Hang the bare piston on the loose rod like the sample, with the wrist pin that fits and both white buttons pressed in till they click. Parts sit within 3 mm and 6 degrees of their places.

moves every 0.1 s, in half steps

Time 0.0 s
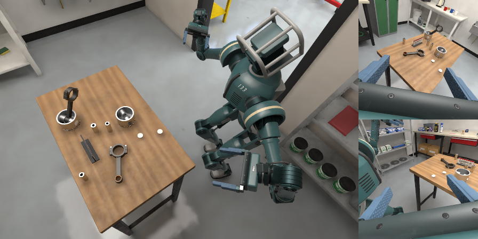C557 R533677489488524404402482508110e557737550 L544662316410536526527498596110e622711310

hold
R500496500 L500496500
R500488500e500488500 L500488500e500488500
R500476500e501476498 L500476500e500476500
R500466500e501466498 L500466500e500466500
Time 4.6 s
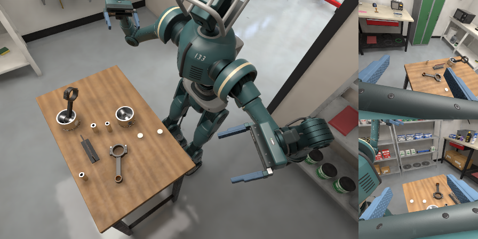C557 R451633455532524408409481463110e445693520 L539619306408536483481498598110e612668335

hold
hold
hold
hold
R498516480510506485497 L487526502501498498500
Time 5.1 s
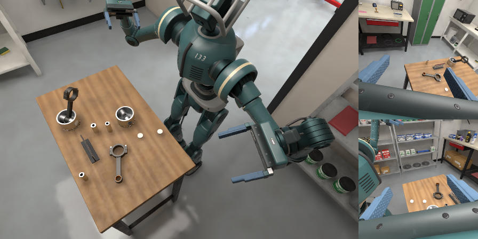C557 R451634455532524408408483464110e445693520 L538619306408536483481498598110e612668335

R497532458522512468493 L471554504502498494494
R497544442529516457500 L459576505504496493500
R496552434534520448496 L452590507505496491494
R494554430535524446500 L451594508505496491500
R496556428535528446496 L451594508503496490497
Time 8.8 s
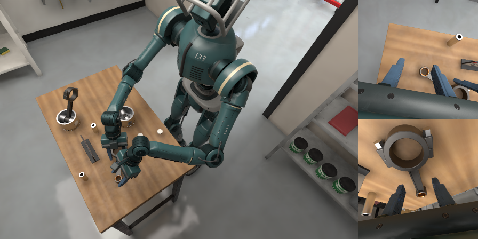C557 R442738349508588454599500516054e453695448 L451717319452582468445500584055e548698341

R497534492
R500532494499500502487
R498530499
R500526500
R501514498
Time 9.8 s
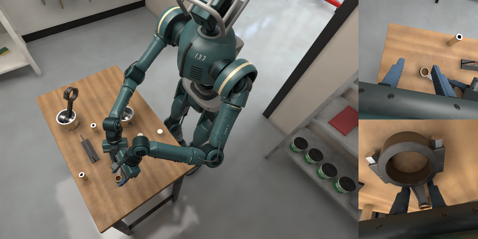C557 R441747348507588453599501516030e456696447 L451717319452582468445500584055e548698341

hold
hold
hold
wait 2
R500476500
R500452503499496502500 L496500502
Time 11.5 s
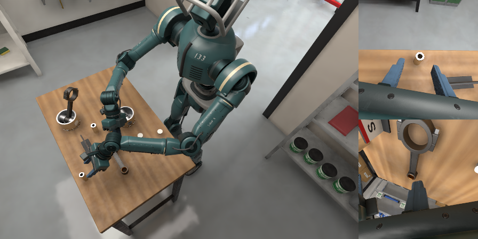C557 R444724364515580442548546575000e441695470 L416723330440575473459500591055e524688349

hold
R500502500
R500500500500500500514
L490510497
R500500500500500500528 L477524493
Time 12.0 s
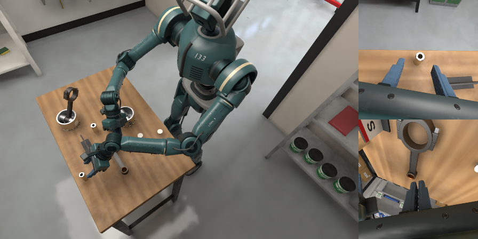C557 R444724364515580442548545575009e441695469 L415724329439575473459500591055e524688349

L467532493
R499500502500500500524 L465534491499502502495
R500500500 L472532492
R500500500500500500520 L481530494499500502488
L488528495
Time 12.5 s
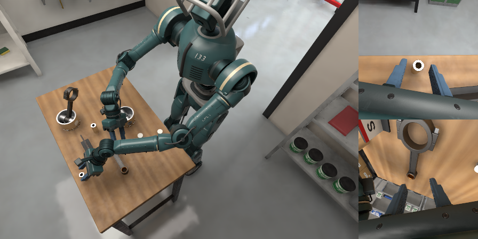C557 R444724364515580442548545575050e441695469 L408733327439574473460500592041e515685356

L493526496
L496514499
L500504500
hold
L500502500500500500460
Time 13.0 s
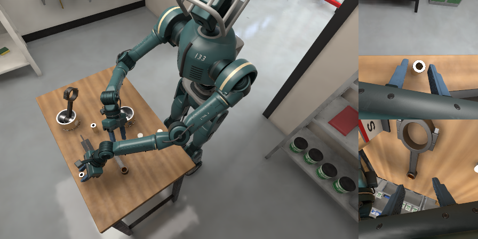C557 R444724364515580442548545575056e441695469 L407737327439574473460500592040e513684358

hold
hold
hold
hold
hold
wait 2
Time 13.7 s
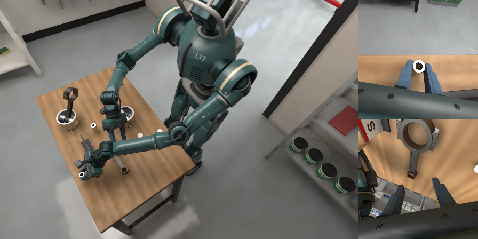C557 R444724364515580442548545575056e441695469 L407737327438574473460500592023e513684359

L503476500
L507452501506496500500
L523446504521488503500
L542454507539480504500
L557466507550472503500
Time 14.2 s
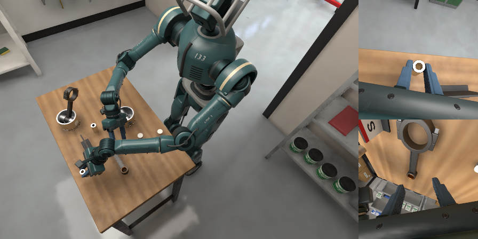C557 R444724364515580442548545575056e441695469 L412727328440577480453486587023e519686352

R500500497501502498500 L566472509558466502500
R495500493508508494500 L570476510560464501500
R489500488518516489500 L570478510559464498500
R483504483527522484500 L567482510561464494500
R481508479534528479500 L569486512560464491500
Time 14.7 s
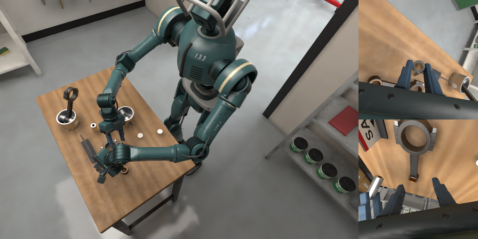C557 R441724362517585450560531574056e442692462 L430720330443582504429448547023e533693345

R480512477535532480500 L570492510560464488500
R480518477536532483500 L570496510560464485500
R484532481529528488500 L570500510558464484500
R490544487521520491500 L569504512558464481500
R495542493511510496500 L567504510554466480500
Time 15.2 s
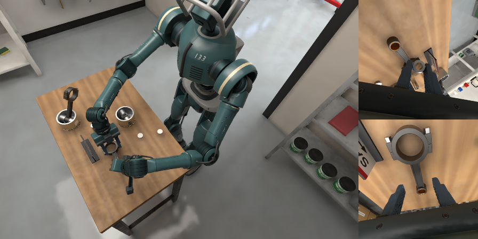C557 R437732356521594471580501560056e447683444 L450719333448580530415448489023e545699344

R500532497 L561502512547472479500
R500518500 L549502513534480485500
L536502513521488491500
L519502508510496495500
hold
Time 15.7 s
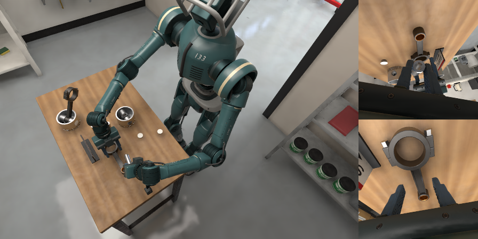C557 R437736356520594473581500559056e449683442 L461720336451576543414465463023e552702344

hold
L500498500
R500504500
R501518498
R503534497500500500492
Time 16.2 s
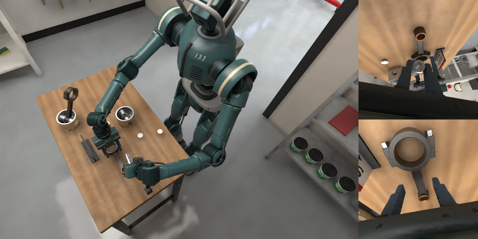C557 R437738356520594472581500559056e449684442 L461720336451576543414465463023e552702344

R503538497
R501534498499500502486
R500530500
R500526500
R501516498
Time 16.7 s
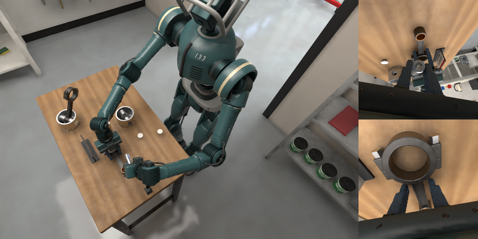C557 R437747355520594472581501559040e452686440 L461720336451576543414465463023e552702344

hold
hold
R499500502500500500460
hold
hold
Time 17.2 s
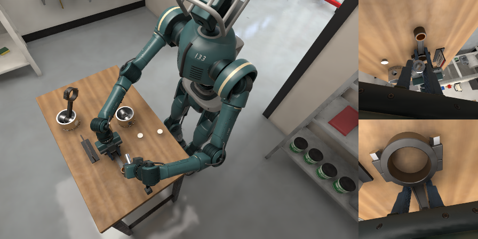C557 R437748355520594472581500559026e453686440 L461720336451576543414465463023e552702344

hold
hold
hold
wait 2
R500476500 L516500521508494497500
R499450504497494500500 L534502547516490493500
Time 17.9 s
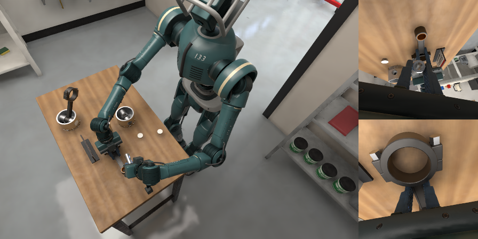C557 R437747356520594472581500559022e452686441 L462720337451575544414467461023e553703345

R491436516488476505500 L545504565522488490500
R483440533479458509500 L548504570524486487500
R476450543471446512500 L547504571526486485500
R475456545467440514500 L543504573523488485500
R477458546466438518500 L533506573520490488500
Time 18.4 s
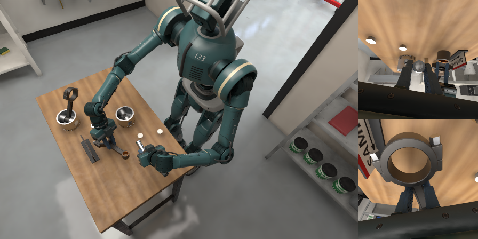C557 R432732364524589462550522584022e441688457 L475721356453571553418487445023e565711352

R477460546465440520500 L519506567516492490500e514524536
R475460547463442521500 L505506559512496492500
R475460547464442524500 L494506553510496495500
R481462547464442527500e489508559 L485508548505498497500
R488464545461444527500 L481508544504500498500
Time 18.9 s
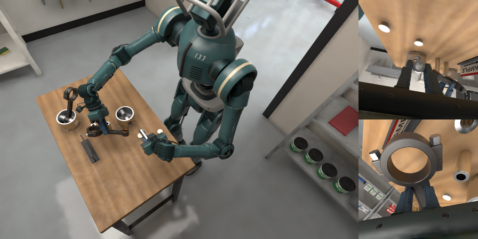C557 R426722377530580449491556582022e436689475 L475723372455568558420499440023e566716360

R491466545460446529500 L475508542
R494466544460448532500 L471506541
R502466544459450533500 L470506538
R509468542457452535500 L472506536
R512470542457452535500 L473506535
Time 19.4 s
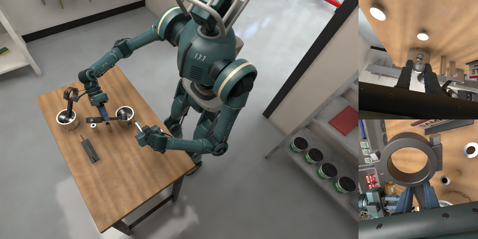C557 R426713389535568436439569540022e436691492 L467726383455567559420500440023e560718364

R516472540458454537500 L480506530
R522474539456456539500 L489502517
R530476539455458540500
R536476538455460540500
R537478537454462542500
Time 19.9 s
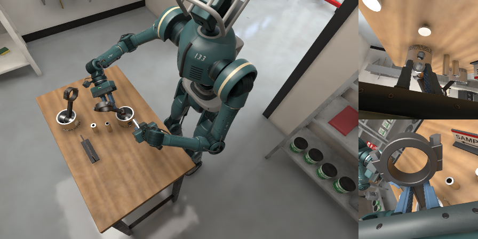C557 R433707400540555426411543484022e440694508 L464726387455567559420500440023e558719366

R540478537454464545500 L502500501
R543480536454468545500
R544480538454470545500e541518548
R544480538453470546500
R540482534455474546500 L500498500500498500500
